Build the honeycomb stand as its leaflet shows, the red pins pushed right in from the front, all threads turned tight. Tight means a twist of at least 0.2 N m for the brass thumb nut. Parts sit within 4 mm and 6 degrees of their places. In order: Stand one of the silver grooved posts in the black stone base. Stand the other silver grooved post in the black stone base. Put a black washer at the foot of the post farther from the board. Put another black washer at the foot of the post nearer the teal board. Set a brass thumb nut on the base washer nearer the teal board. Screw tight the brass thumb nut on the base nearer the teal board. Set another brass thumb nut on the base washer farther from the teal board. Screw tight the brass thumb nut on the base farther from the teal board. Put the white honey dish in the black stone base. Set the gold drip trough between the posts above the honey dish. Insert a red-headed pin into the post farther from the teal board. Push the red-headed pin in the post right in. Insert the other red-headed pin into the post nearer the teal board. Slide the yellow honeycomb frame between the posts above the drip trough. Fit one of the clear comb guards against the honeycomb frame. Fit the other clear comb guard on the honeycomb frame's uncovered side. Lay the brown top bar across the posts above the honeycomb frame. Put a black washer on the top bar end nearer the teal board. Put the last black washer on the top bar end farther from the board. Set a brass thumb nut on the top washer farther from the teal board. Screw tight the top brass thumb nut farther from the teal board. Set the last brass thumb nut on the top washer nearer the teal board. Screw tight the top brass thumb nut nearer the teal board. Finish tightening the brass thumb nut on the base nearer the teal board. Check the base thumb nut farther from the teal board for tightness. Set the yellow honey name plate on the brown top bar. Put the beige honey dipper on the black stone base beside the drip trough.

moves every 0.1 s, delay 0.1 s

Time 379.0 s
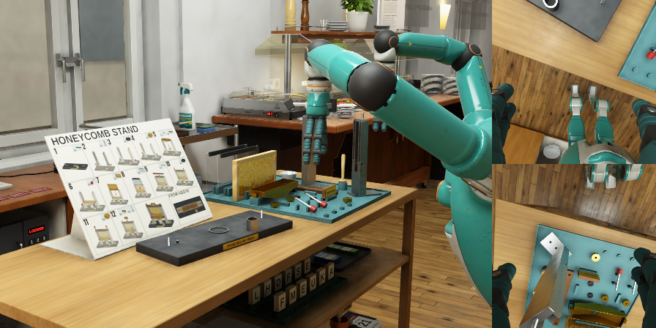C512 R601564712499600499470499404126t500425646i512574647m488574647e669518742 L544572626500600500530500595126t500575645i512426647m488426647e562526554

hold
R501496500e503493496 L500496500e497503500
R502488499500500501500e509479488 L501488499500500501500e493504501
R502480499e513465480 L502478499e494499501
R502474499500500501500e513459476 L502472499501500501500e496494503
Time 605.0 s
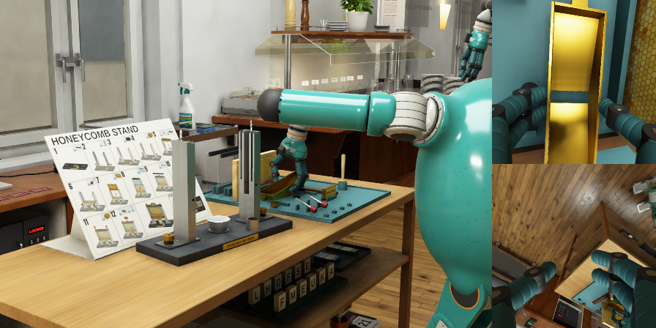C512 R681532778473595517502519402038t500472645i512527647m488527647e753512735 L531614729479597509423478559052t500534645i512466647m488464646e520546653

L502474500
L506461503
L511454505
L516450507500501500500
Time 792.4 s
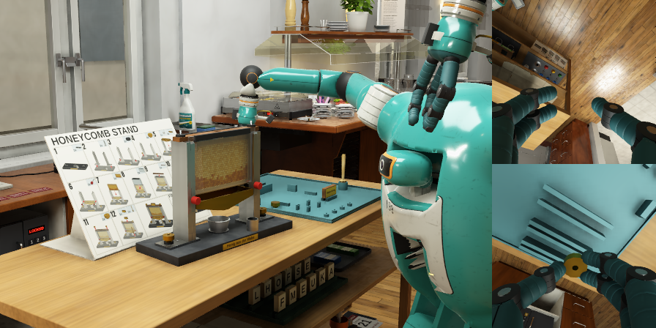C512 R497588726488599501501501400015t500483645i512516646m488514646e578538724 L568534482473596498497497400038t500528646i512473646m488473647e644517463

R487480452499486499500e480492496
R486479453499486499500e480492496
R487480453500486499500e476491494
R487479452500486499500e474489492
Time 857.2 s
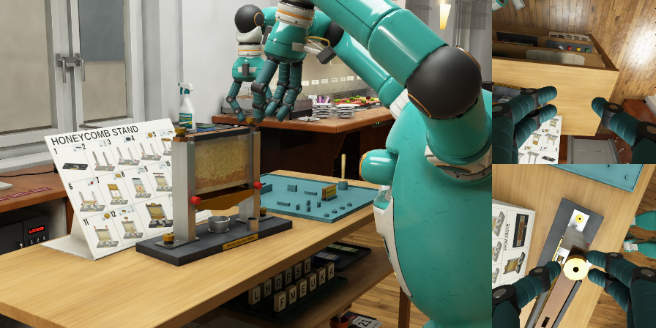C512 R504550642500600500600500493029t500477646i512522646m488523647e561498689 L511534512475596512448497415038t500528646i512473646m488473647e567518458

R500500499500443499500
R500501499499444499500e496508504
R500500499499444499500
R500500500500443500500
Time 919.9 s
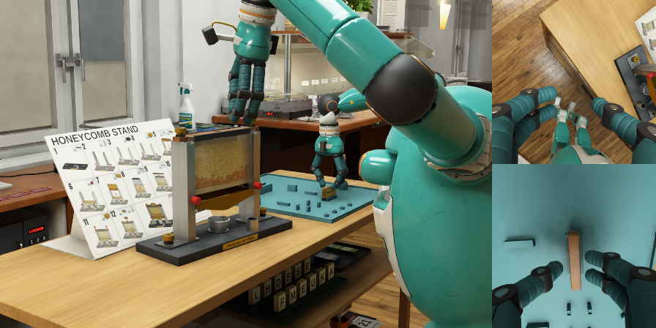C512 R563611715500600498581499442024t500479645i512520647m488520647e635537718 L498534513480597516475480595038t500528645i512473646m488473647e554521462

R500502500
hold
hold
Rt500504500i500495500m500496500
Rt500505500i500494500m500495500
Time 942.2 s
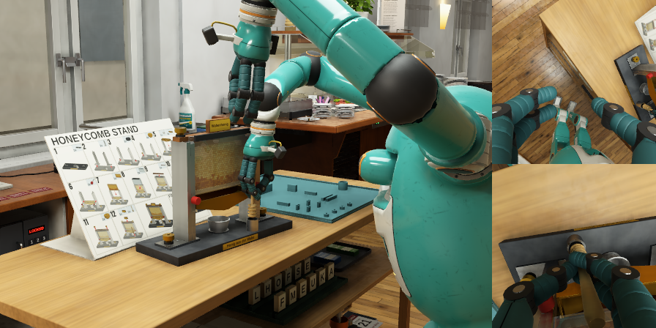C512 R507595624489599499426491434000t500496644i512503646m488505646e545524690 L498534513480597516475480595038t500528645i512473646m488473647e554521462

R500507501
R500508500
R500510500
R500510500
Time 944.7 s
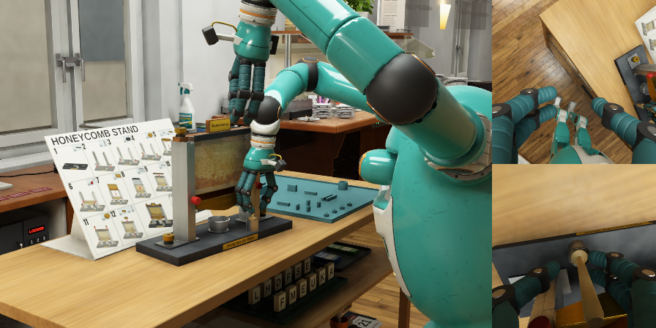C512 R507603624489599499426491434030t500476645i512523646m488523647e544528690 L498534513480597516475480595038t500528645i512473646m488473647e554521462

hold
hold
hold
R505495491
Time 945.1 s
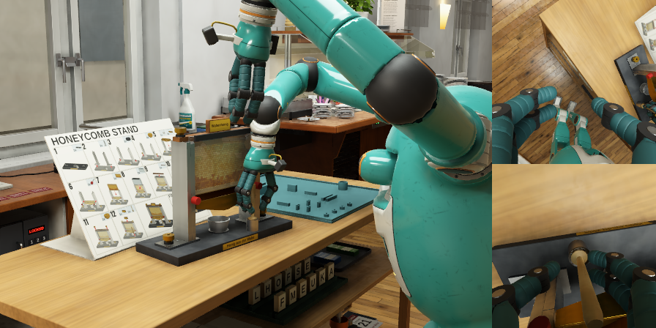C512 R507603624489599499426491434030t500476645i512523646m488523647e544528690 L498534513480597516475480595038t500528645i512473646m488473647e554521462

R511488483
R518480480e499484490
R522473484500502501500t500496500i500504500m500504500
R519465498499506503500
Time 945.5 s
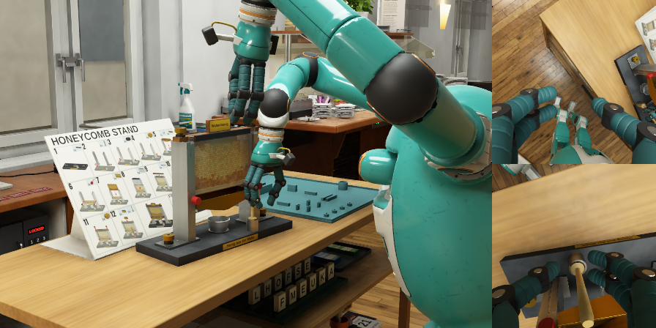C512 R514594617488599499425491434031t500475645i512524646m488524647e544522686 L498533513480597516475480595038t500528645i512473646m488473647e555520462

R515460514499511503500
R511455523500513504500
R510455527500513504500
R509456527500513504500e533479519
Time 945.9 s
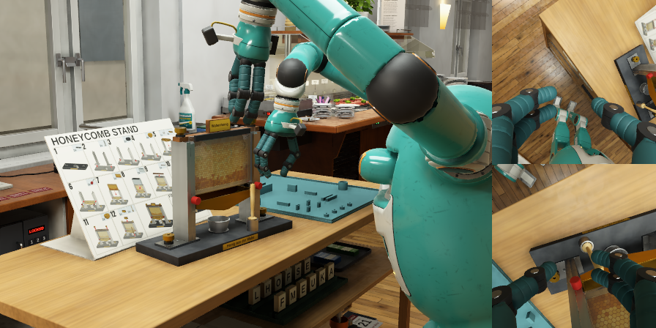C512 R519578624483599501417486447038t500472646i512527646m488527647e552515692 L498534514480597516475480595038t500528645i512473646m488473647e554520462

R509456528500514504500
R510457529500514504500
R510458530500514504500
R511462534500514505500
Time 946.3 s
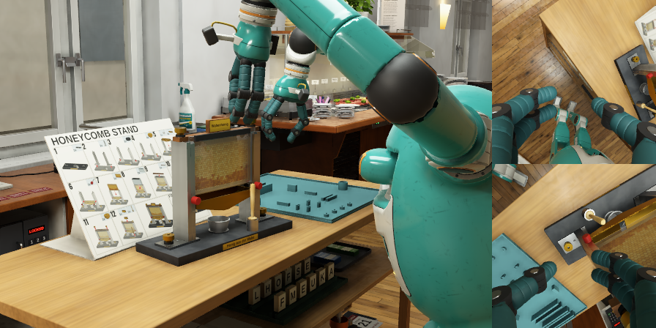C512 R524556638476597504408479468038t500472646i512527646m488527647e570507702 L498534513480597516475480595038t500528645i512473646m488473647e554520462

R513466538499514505500
R514471542499513505500
R515476544499513505500
R515478546498513505500
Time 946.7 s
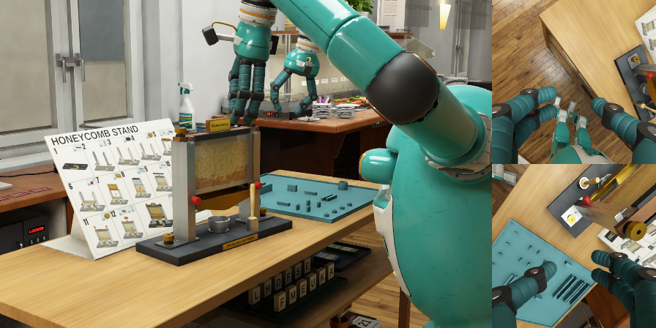C512 R530543656470595508405471488038t500472646i512527646m488527647e586510712 L498534513480597516475480595038t500528645i512473646m488473647e554520462

R515478546498513506500
R514479544499513505500
R513481540499512504500
R511486531499509504500
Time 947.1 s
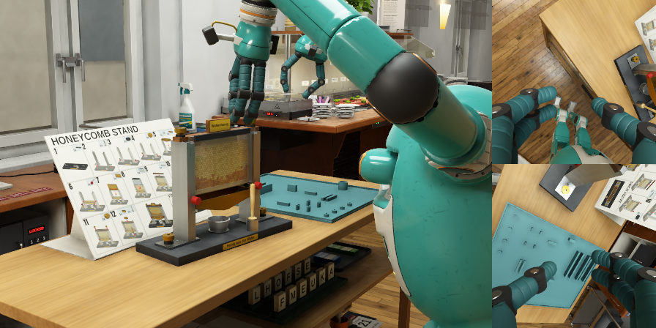C512 R536534676464593511407463507038t500472646i512527646m488527647e602516717 L498534513480597516475480595038t500528645i512473646m488473647e554520462

R507490521500506503500
R503495511
hold
hold
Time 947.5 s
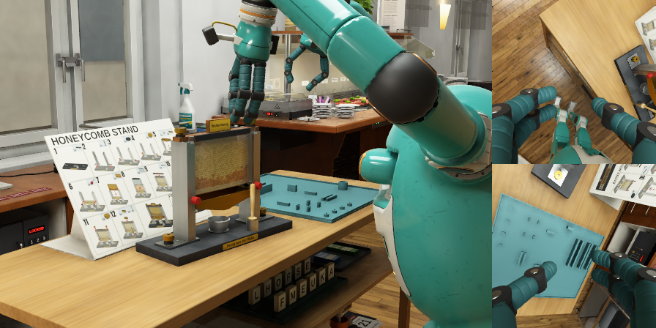C512 R538531682462592512409461512038t500472646i512527646m488527647e605517718 L498534513480597516475480595038t500528645i512473646m488473647e554520462

hold
hold
hold
hold
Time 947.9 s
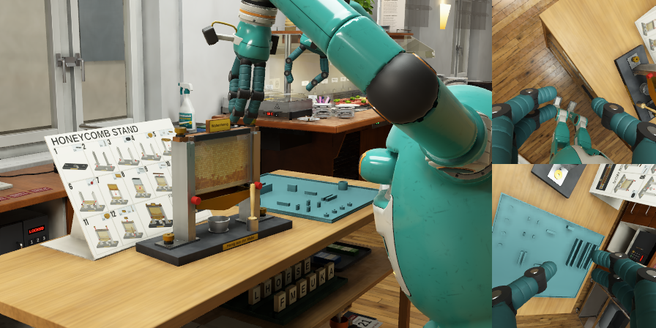C512 R538532682462592513409461512038t500472646i512527646m488527647e605517718 L498534513480597516475480595038t500528645i512473646m488473647e554520462

hold
hold
hold
hold
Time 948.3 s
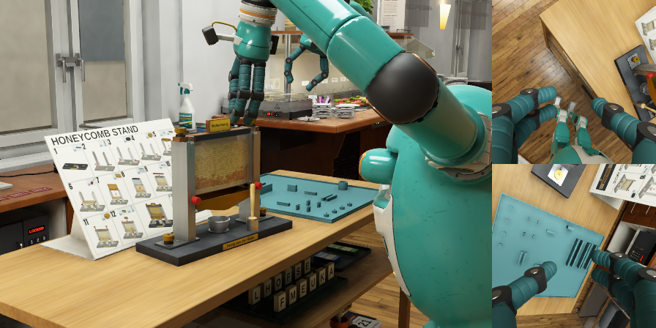C512 R538532682462592513409461512038t500472646i512527646m488527647e605517718 L498534513480597516475480595038t500528645i512473646m488473647e554520462

done
